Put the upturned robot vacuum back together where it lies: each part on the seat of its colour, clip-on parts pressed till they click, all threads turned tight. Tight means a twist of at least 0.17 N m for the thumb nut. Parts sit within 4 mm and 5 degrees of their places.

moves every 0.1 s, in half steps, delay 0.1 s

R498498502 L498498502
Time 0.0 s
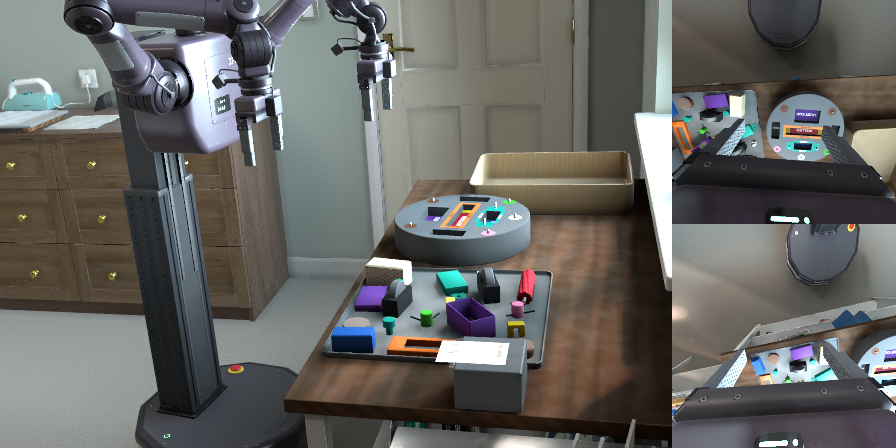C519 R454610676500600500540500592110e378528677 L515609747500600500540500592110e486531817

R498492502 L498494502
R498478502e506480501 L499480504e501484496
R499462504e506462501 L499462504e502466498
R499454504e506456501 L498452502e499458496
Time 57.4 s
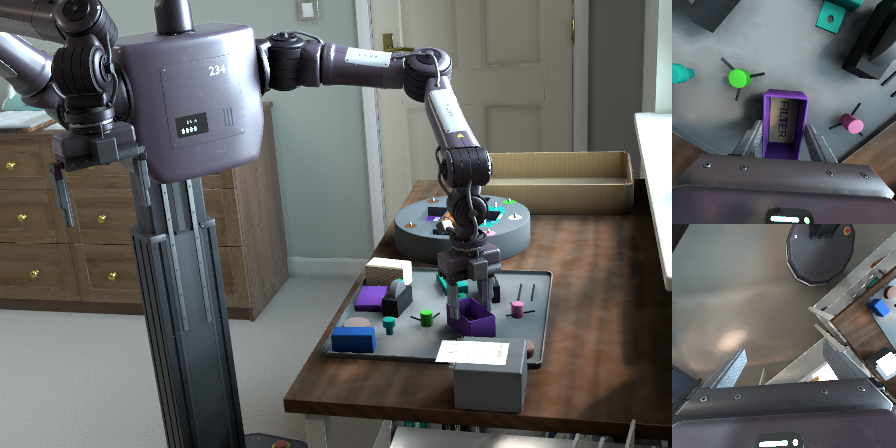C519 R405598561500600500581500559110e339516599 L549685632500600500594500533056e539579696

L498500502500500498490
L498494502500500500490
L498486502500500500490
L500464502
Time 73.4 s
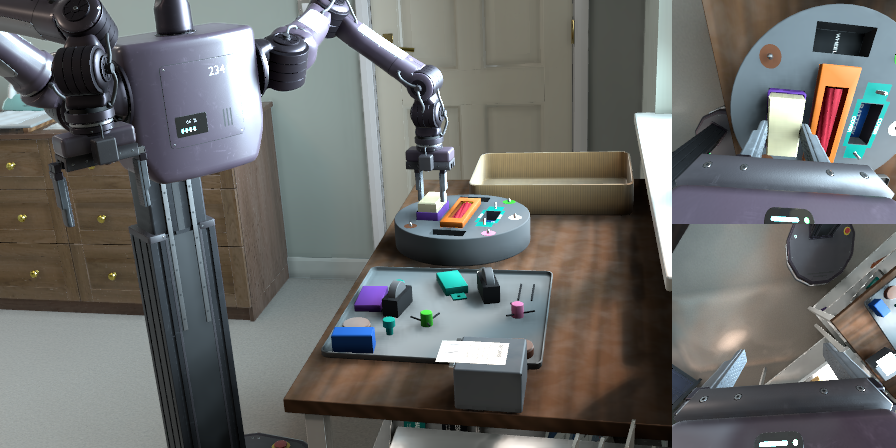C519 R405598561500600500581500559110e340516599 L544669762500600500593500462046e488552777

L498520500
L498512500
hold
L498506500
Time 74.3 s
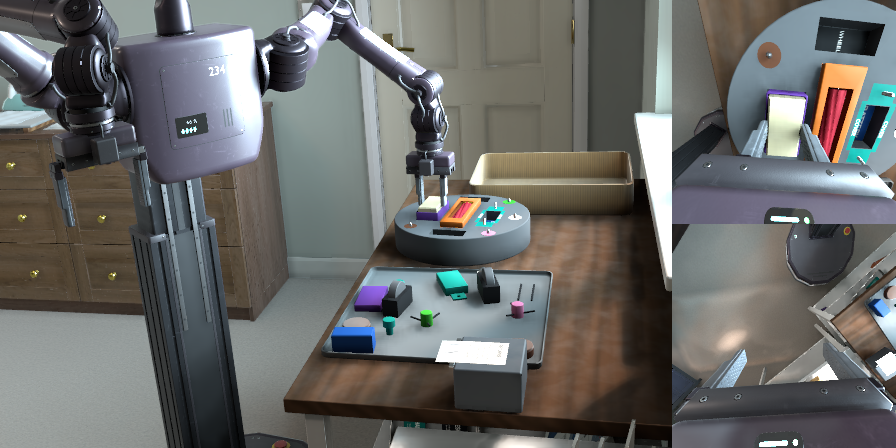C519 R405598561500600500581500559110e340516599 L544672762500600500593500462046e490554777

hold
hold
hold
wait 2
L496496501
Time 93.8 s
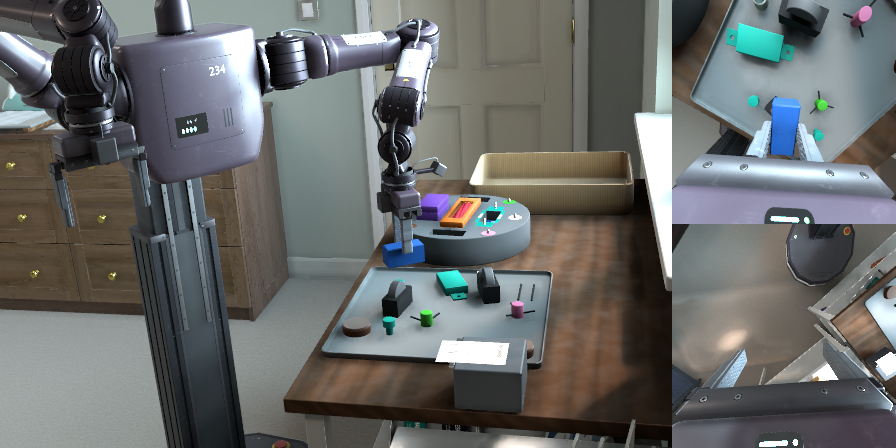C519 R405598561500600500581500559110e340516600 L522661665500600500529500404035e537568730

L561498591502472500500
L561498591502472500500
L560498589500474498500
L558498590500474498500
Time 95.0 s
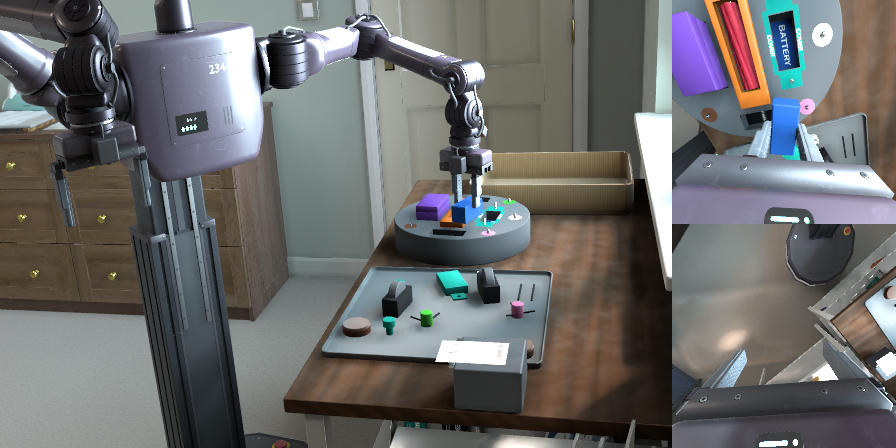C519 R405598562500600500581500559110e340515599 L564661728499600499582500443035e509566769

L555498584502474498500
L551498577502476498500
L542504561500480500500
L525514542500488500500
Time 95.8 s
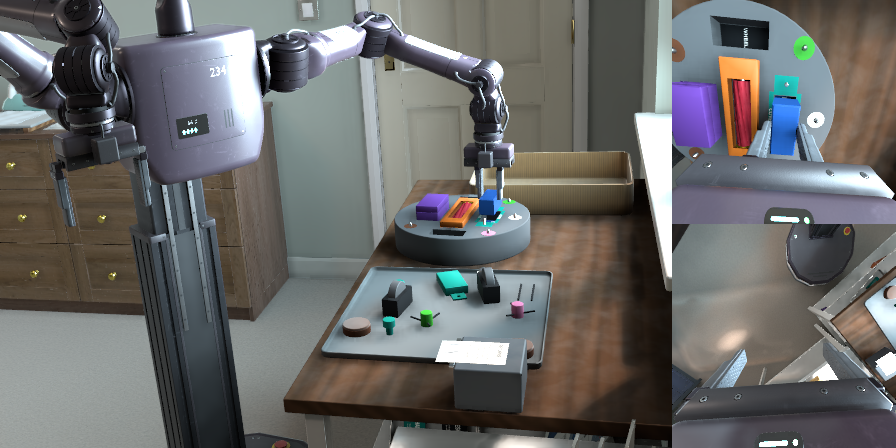C519 R405598561500600500581500559110e340516600 L578667749500600500592500461035e513565766

L496502499
hold
hold
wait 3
L495496497
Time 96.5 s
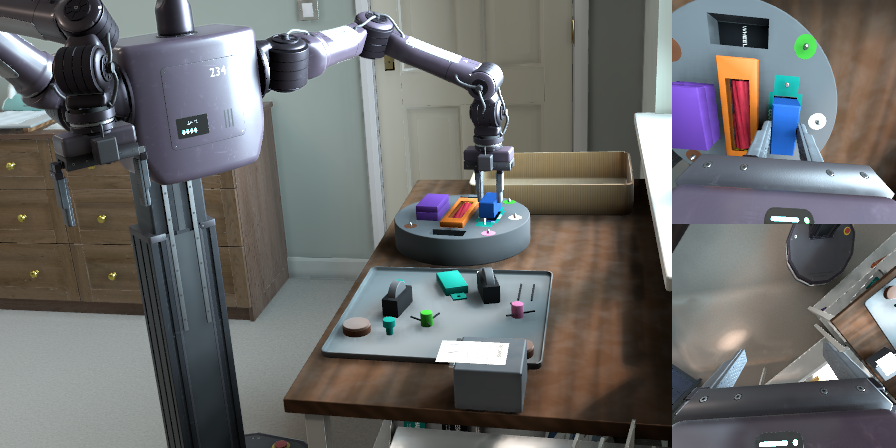C519 R405598561500600500581500559110e340516600 L578668748500600500592500461035e513565765

hold
hold
hold
L498502502
L498508502
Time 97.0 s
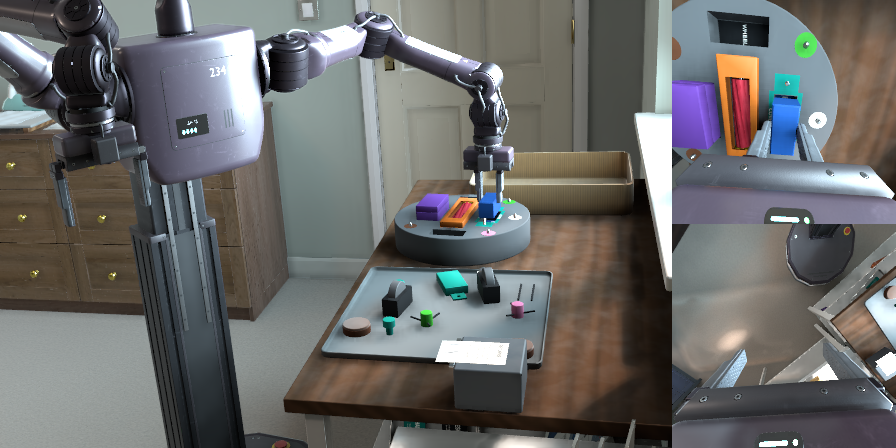C519 R405598561500600500581500559110e340516600 L578668748500600500592500461035e513565765

L498510500
L496512501
L496514501
L496516501
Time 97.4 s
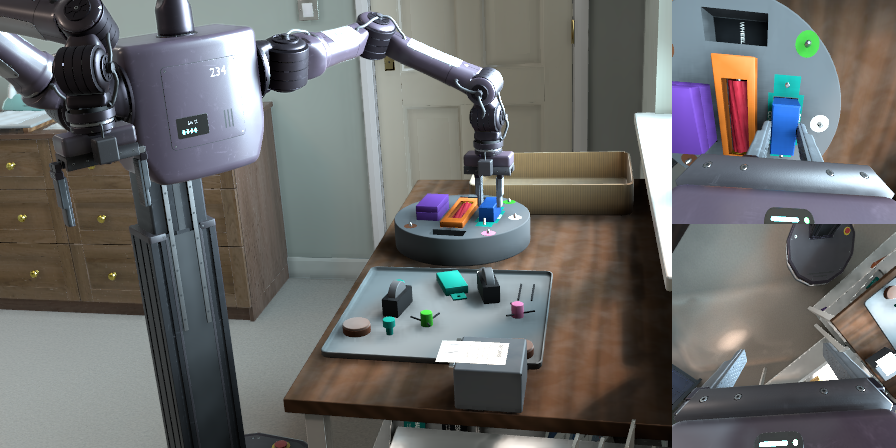C519 R405598561500600500581500559110e340516600 L578671748500600500592500462035e514565764

L496520501
L498524500
L498526500
L496522501
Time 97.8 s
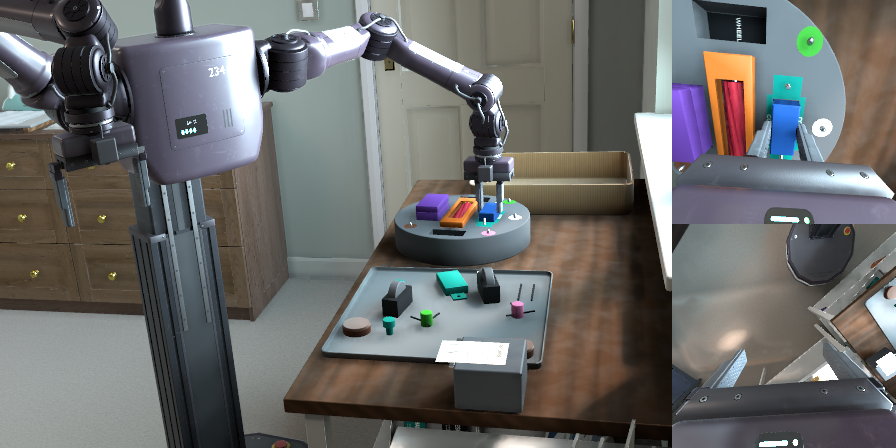C519 R405598561500600500581500559110e340516600 L578675748500600500592500462035e516566763

L496514501
hold
L496504501
L496500501500500500500
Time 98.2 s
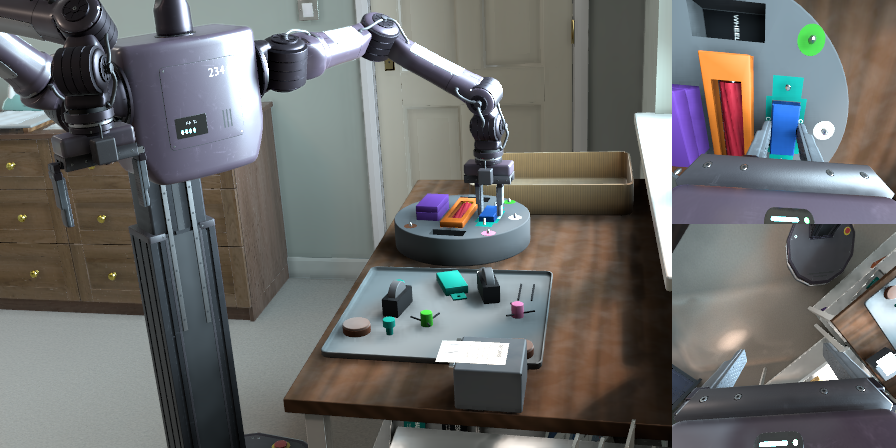C519 R404598561500600500581500559110e340516600 L578676748500600500592500462035e517566762

hold
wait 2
L498500500500500500510
hold
hold
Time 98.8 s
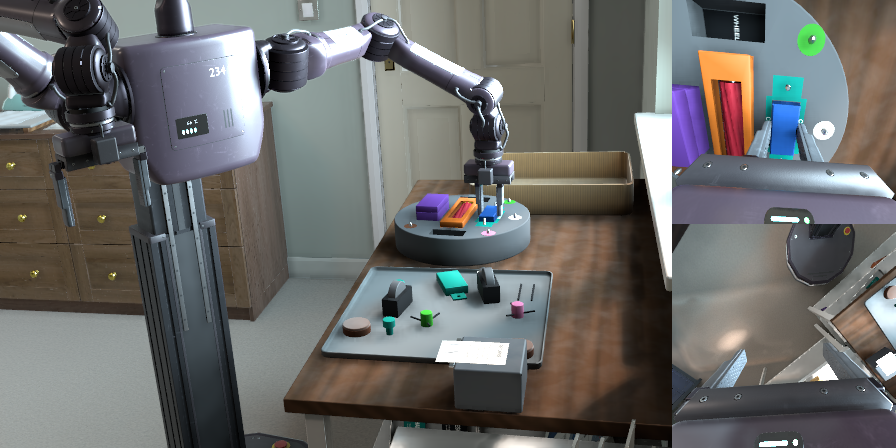C519 R405598561500600500581500559110e340516600 L578676748500600500592500462035e516566763

hold
hold
hold
L496492499
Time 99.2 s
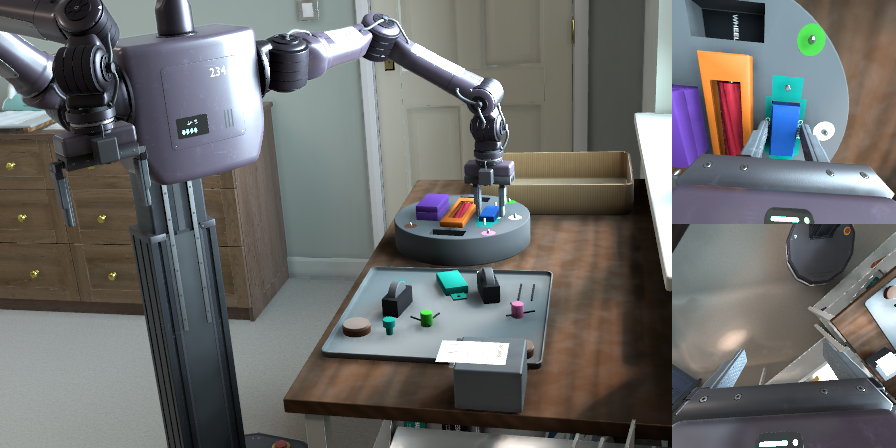C519 R405598561500600500581500559110e340516600 L578677748500600500592500462045e517566762

L496482499
L495468495500498500500
L489456486500496500500e485500514
L480460465500492500518e483504516
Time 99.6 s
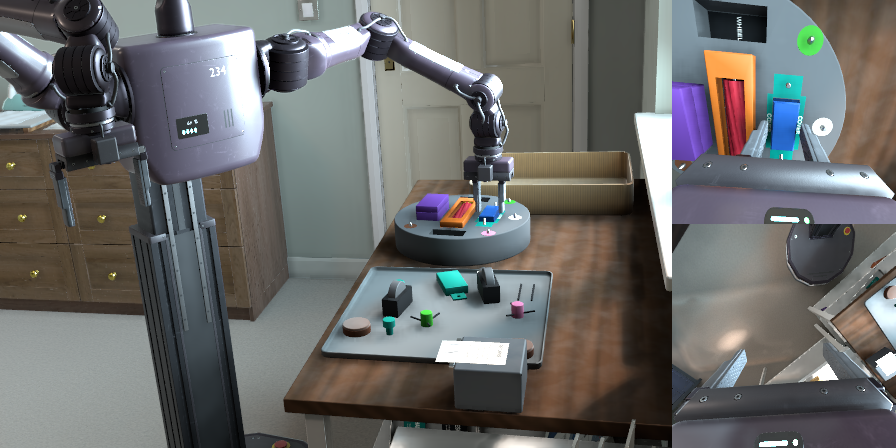C519 R405598561500600500581500559110e340516600 L577672747500600500593500463045e514566765

L469478443500486500500
L459492425500482500500
L455498414500480500500
L451500408500480500500
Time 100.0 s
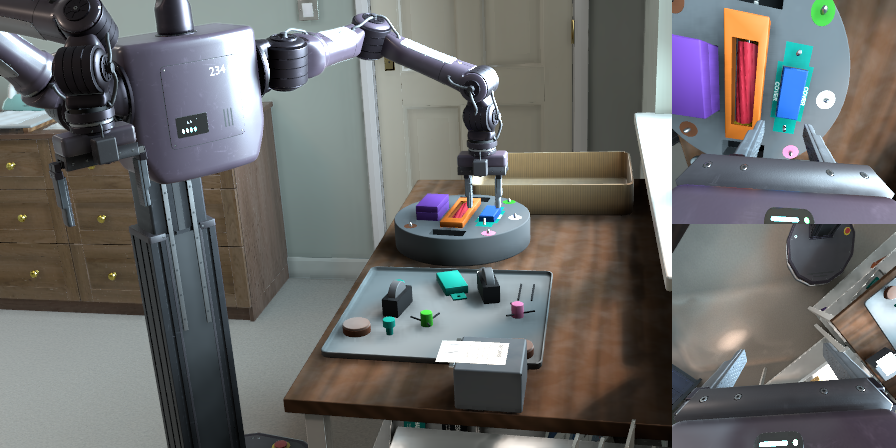C519 R405598561500600500581500559110e340516599 L570668733500600500596500473063e512566766

L450498409500480500500
L450498409498478500500
L449498407498478500500
L449504407500478500500
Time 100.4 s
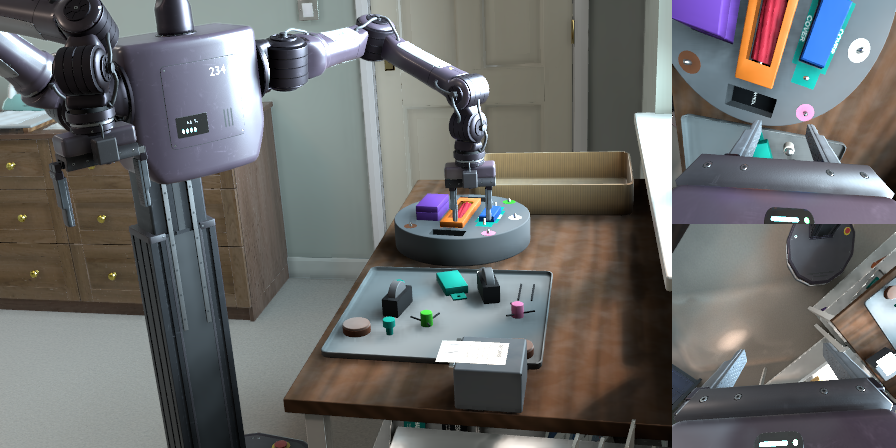C519 R405598561500600500581500559110e340516599 L561668715500600500599500487063e515567764

L451514406500478500500
L455530414498480500500
L459550425498482500500
L467560442500486500500
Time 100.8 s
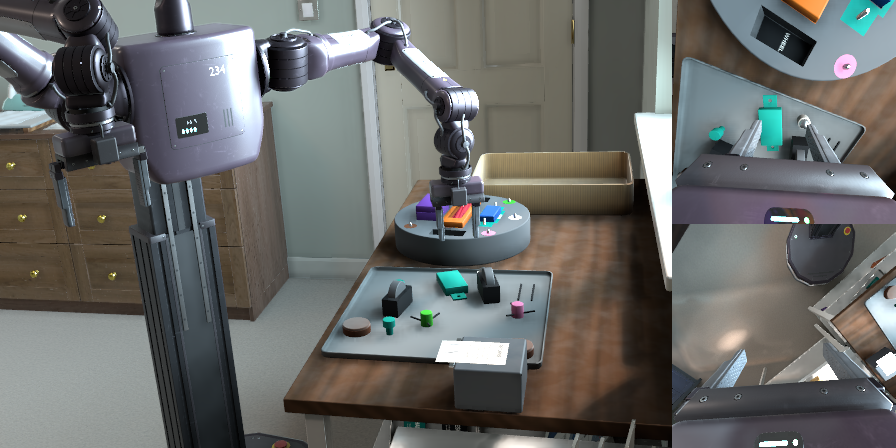C519 R405598561500600500581500559110e340516600 L551671695501600500600499503063e524569755

L478560466500492500500
L488546484498496500500
L495526495
L498510498
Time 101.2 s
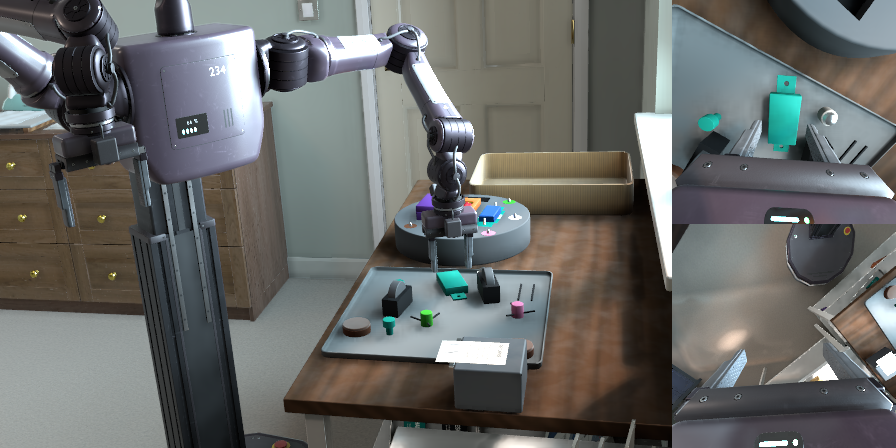C519 R405598561500600500581500559110e340516600 L546684685500600500599500511063e531572744

L498500500500500500500
L498498502
hold
hold
hold
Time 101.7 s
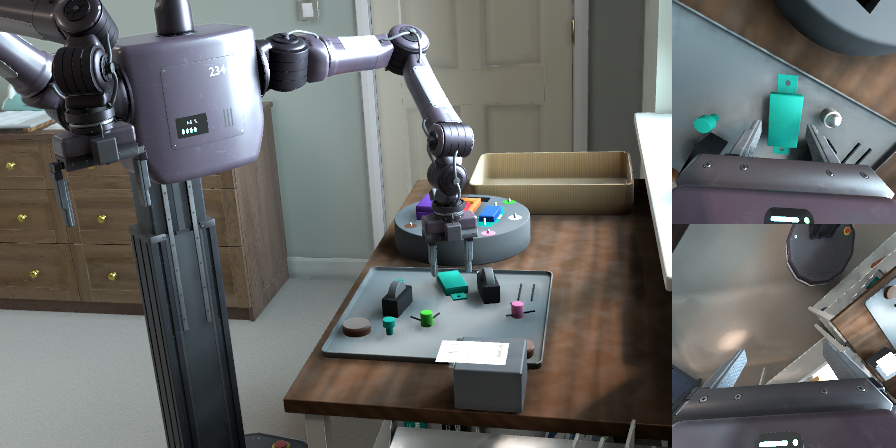C519 R405598561500600500581500559110e340516600 L546686685500600500599500511063e531572744

hold
L500498502
hold
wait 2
L498514502
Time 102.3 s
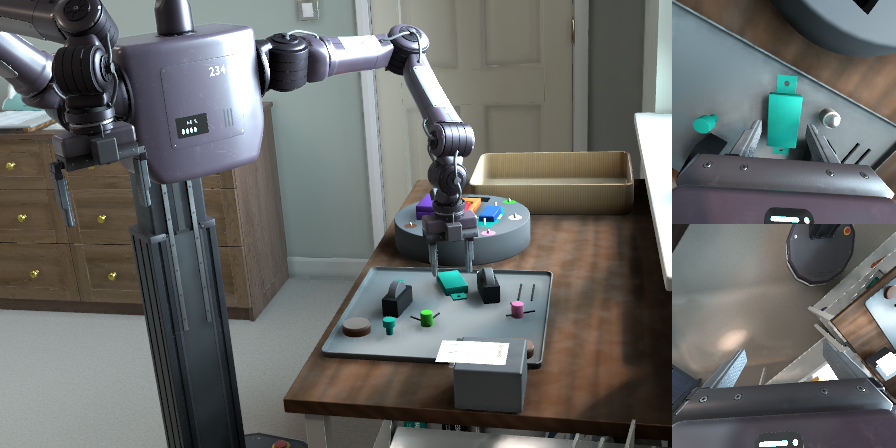C519 R405598561500600500581500559110e340516600 L546686685500600500599500511063e531572744

L498528502
L498528500e512504479
L498518500
L498508500
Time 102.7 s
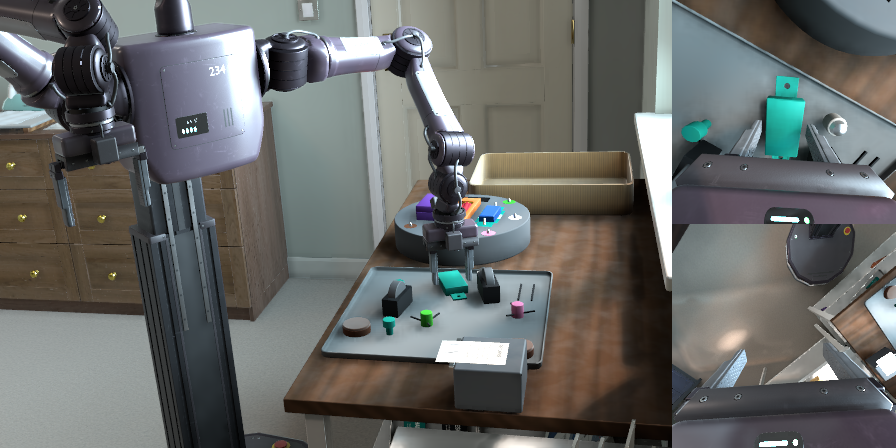C519 R405598561500600500581500559110e340516600 L547691685500600500599500511063e533573741

hold
L498498500
L498498500500500500460
L498498500500500500460
L498498500500500500460
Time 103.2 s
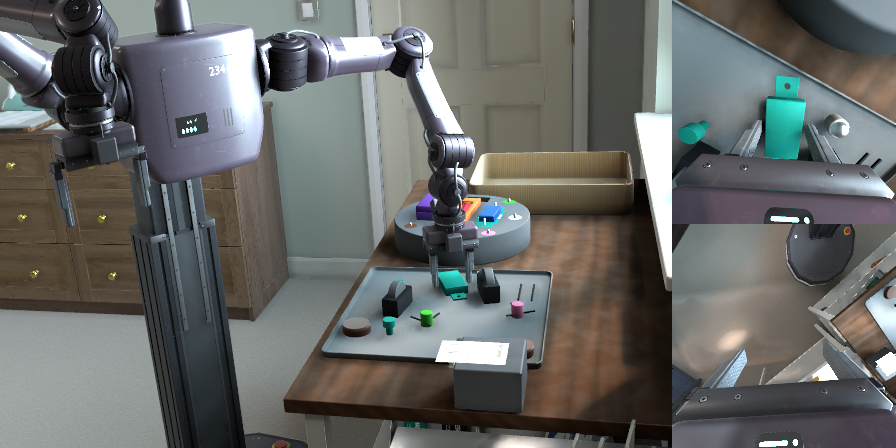C519 R405598561500600500581500559110e340516600 L546692686500600500599500511063e533573740

hold
hold
L498498500500500500460
L498498500500500500490
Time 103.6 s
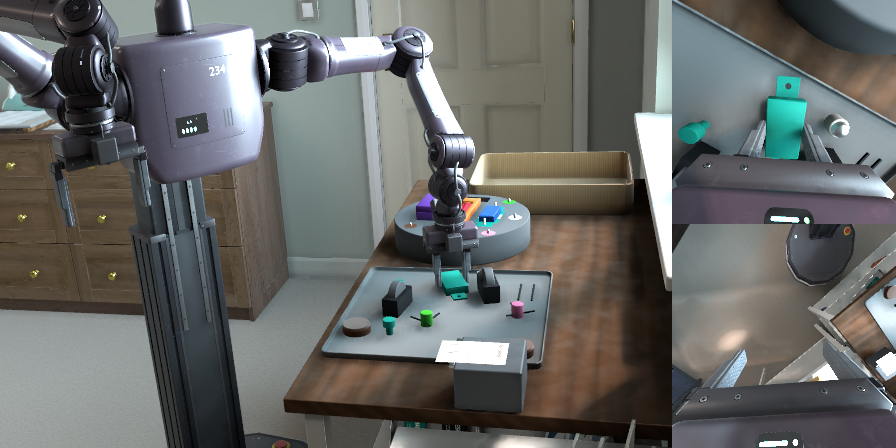C519 R405598561500600500581500559110e340516600 L546692686500600500599500511049e533573740

L498498500500500500490
L498498502500500498490
L500490502
L498480500500500500500
L498456500
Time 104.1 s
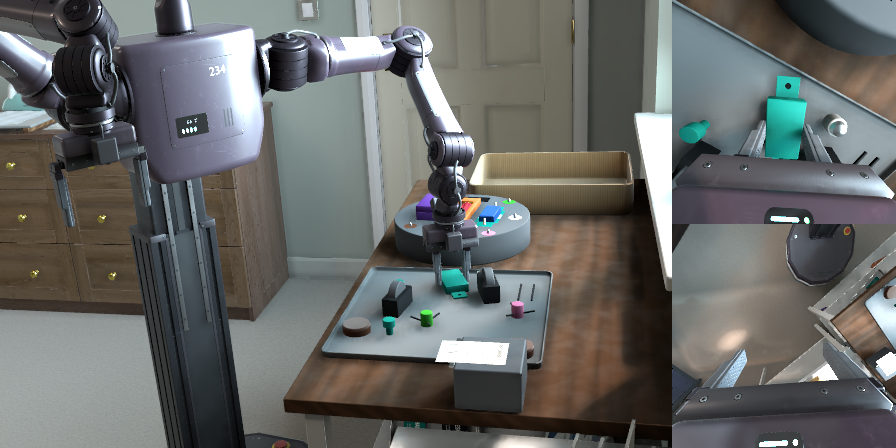C519 R405598561500600500581500559110e340516600 L546691686500600500599500511049e532573741

L501434506
L508420519500504500500
L516416535500508500500
L524428556500512500500
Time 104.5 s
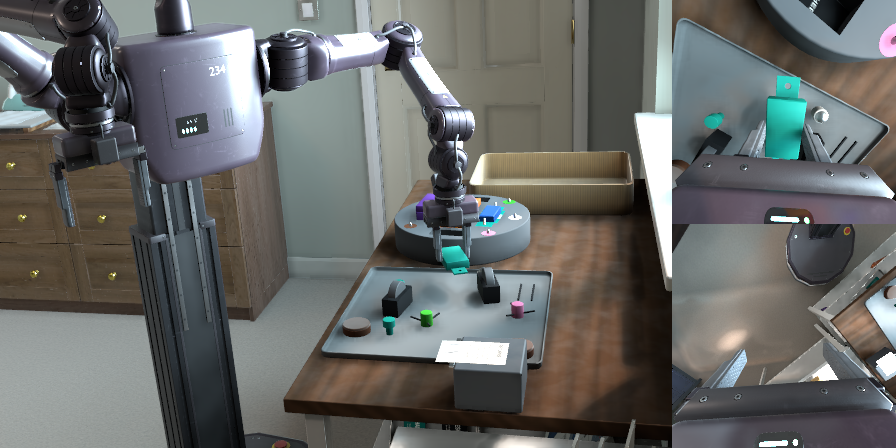C519 R405598561500600500581500559110e340516600 L549673690500600500600500508049e526569752

L534448572500516500500
L541470583500520500500e462498543
L544488589502522500500e469500535
L544498591502520500500e473498526
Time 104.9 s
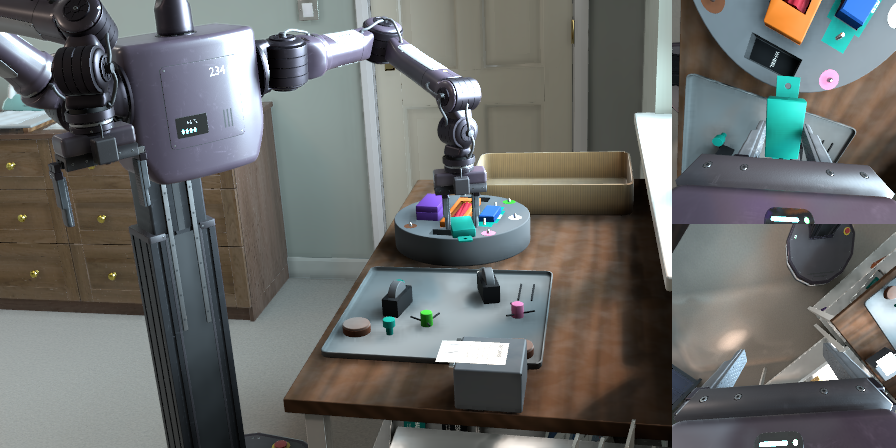C519 R405598562500600500581500559110e340516600 L557666707500600500600500493049e517568762

L544500591500520500500e478498521
L542498589500522500500
L544498589500522498500
L544498589502520498500
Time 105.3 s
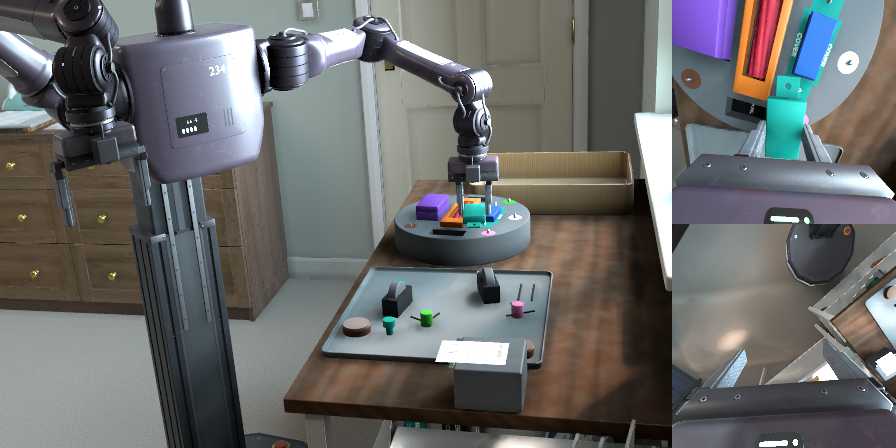C519 R405598561500600500581500559110e340516599 L566666725500600500598500479049e513567766

L541498587502520500500
L537498578500518500500
L530500563500516498500e503502497
L520502543500510498500
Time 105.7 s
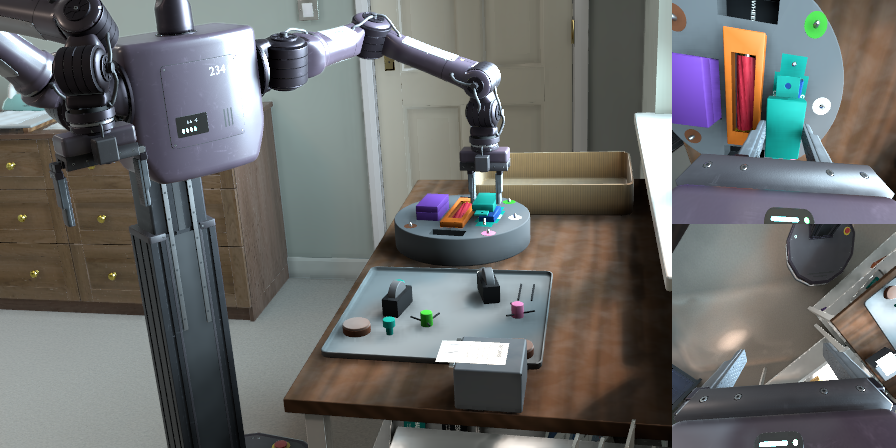C519 R405598561500600500581500559110e340516599 L575666743500600500594500466049e512566766

L509504525502506500500
L503508512
L498508502
L498504498
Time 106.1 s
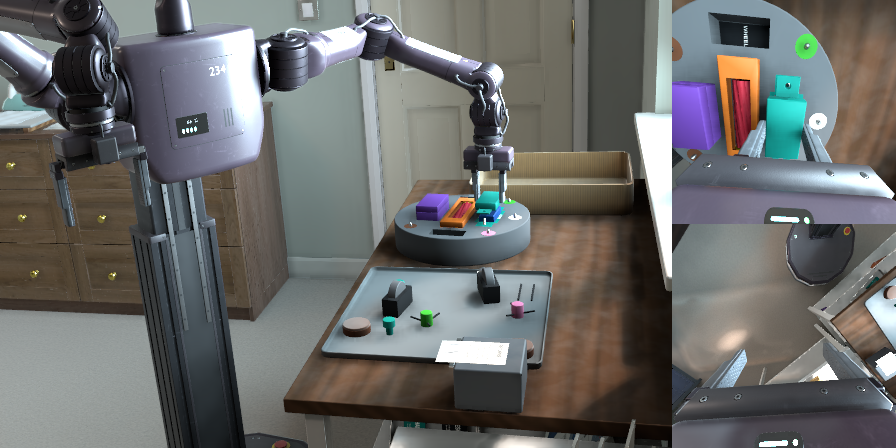C519 R405598561500600500581500559110e340516599 L578668748500600500592500462049e513566765

L498502500
hold
hold
hold
hold
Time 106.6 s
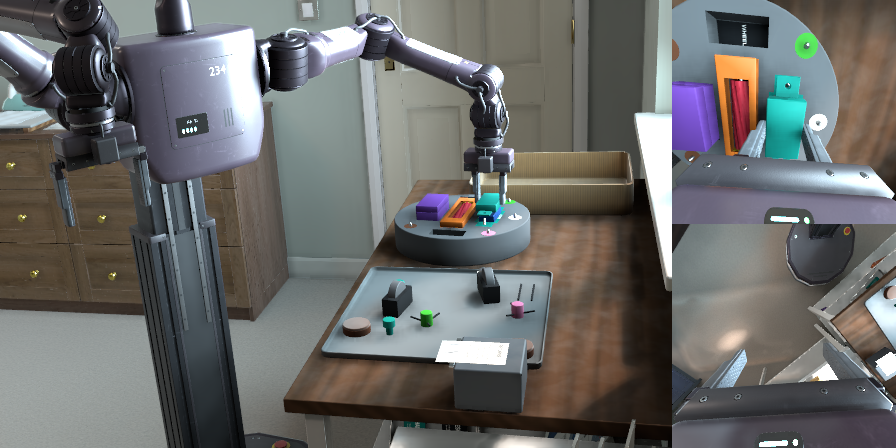C519 R405598561500600500581500559110e340516599 L578669748500600500592500462049e514566765

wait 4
L496504501
L496510501
L498512500
L498512500
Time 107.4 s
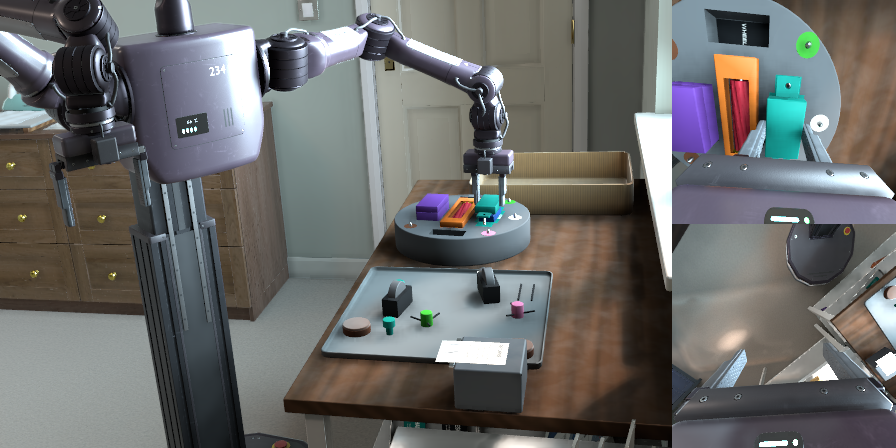C519 R405598561500600500581500559110e340516599 L578670748500600500592500462049e514566765

L498508500
hold
hold
hold
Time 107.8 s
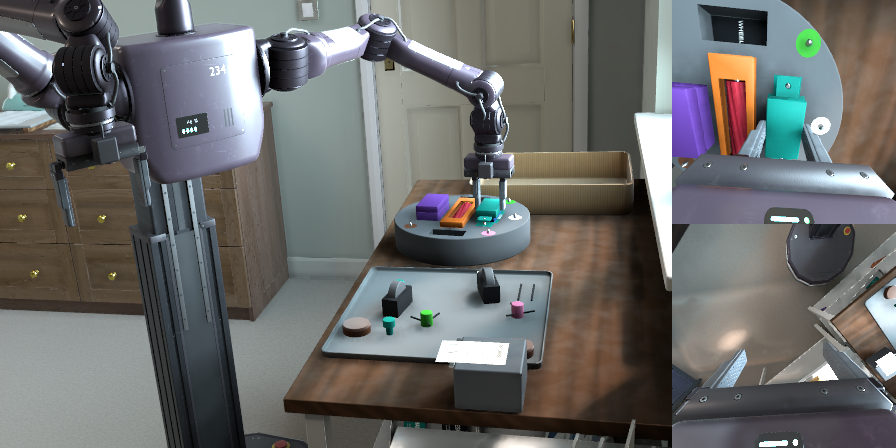C519 R405598561500600500581500559110e340516599 L578672748500600500592500462049e515566764

hold
L496506501
L496516501
L498514500
L500508500
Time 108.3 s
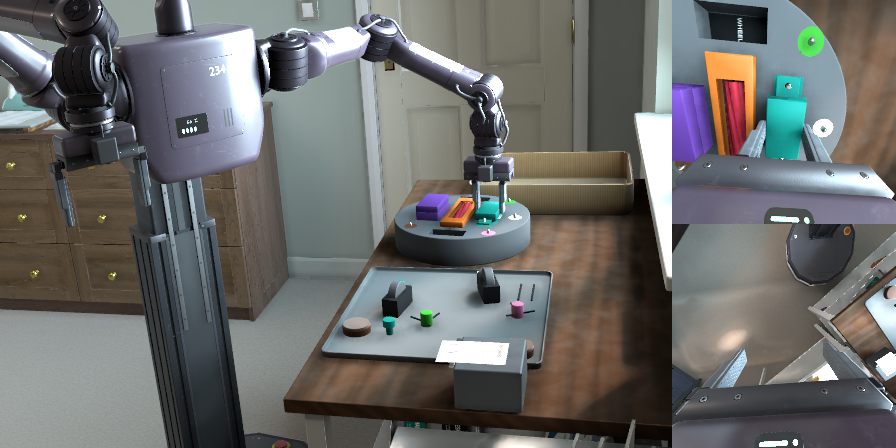C519 R405598561500600500581500559110e340516599 L578675748500600500592500462049e515567763

hold
L496500501500500498500
hold
hold
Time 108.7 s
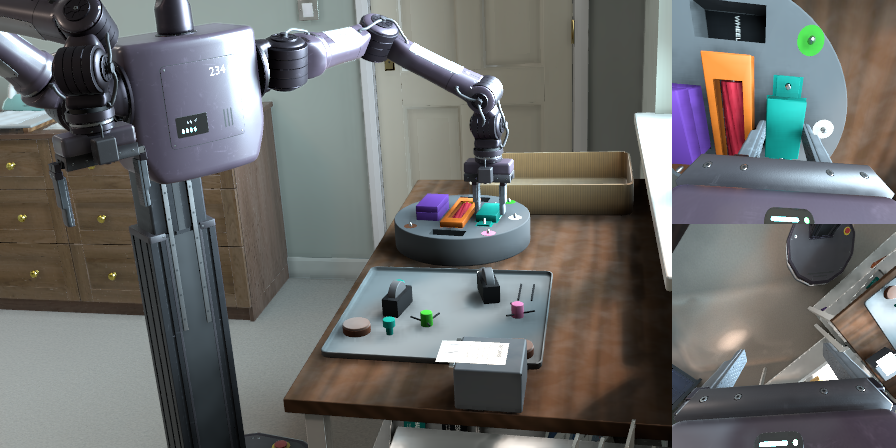C519 R405598561500600500581500559110e340516599 L578675748500600500592500462049e516567763

L498500500500500500510
L498500500500500500508
hold
hold
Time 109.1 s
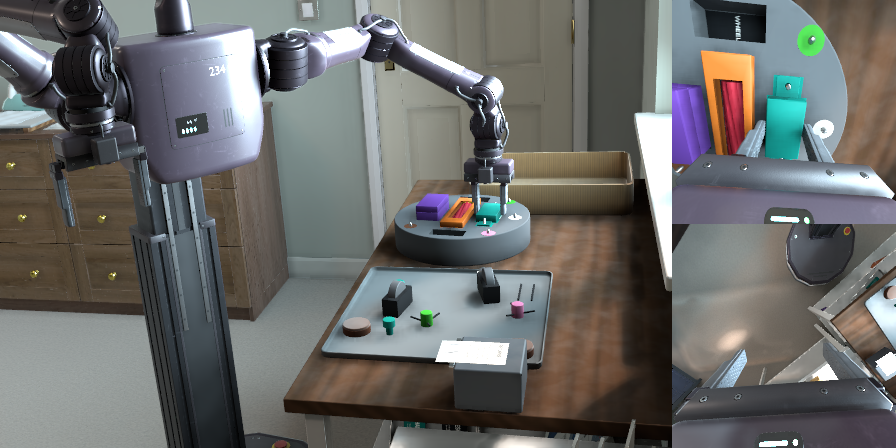C519 R405598561500600500581500559110e340516599 L578676748500600500592500462059e516567763

L498496500
L496488501
L496476499
L490464492500496500500
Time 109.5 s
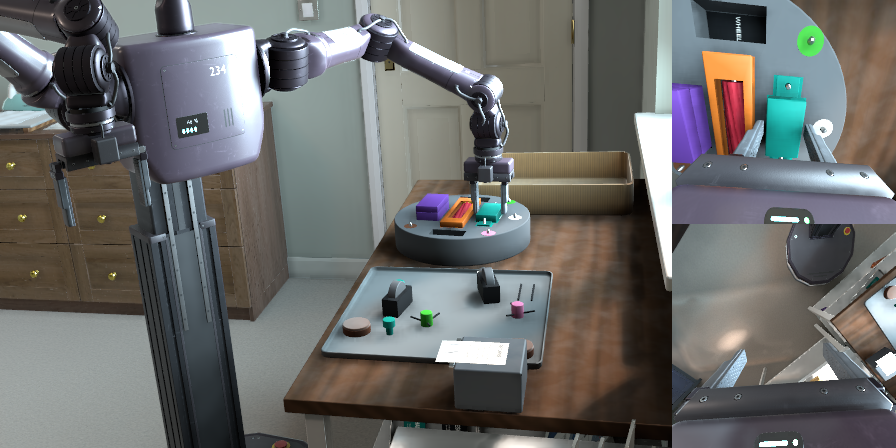C519 R405598561500600500581500559110e340516599 L578674748500600500592500462057e515567763

L480458482500492500481
L466470464500488500500e479502517
L450486447500482500500e479508515
L439496434500476500500e481506516
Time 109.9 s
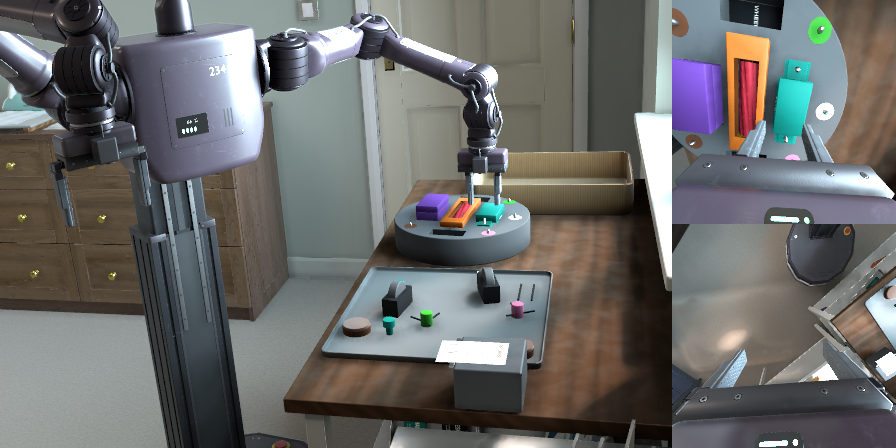C519 R405598561500600500581500559110e340516599 L572667742500600500595500469044e511566767

L431500429500472500500e484508512
L431502425500472500500
L428504423498472500500
L428508423498472500500
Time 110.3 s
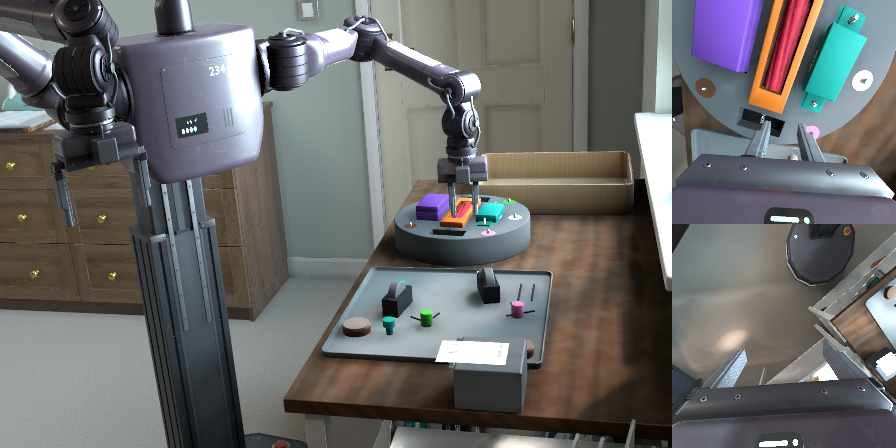C519 R405598561500600500581500559110e340516599 L558668726501600500599499489038e507567770

L431514425500470500500
L431520425500470502500e528510480
L429524425498472502500e533512474
L430526423498472500500
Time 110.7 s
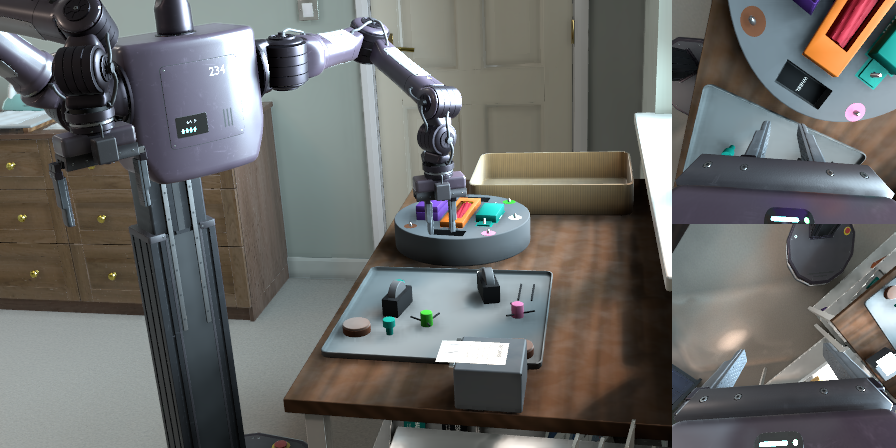C519 R405598561500600500581500559110e340516599 L541672706500600500599500514038e513569766

L429526425500472500500
L429526425500472500500
L431526427500472500500
L439522435498474500500
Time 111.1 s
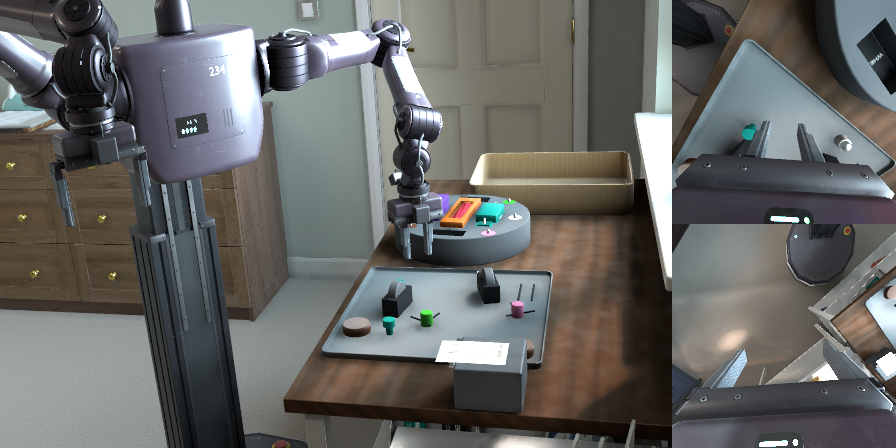C519 R405598561500600500581500559110e340516599 L527678691500600501595499532038e522570757

L447518446498478500500
L463512463500486500500
L480508482500492500500
L490504492
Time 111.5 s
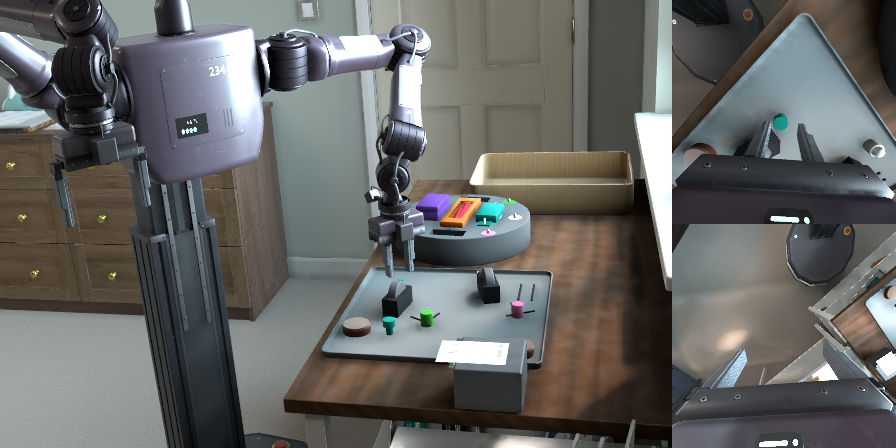C519 R405598561500600500581500559110e340516600 L517682680500600500589499546038e533572741

hold
hold
hold
hold
L500514502
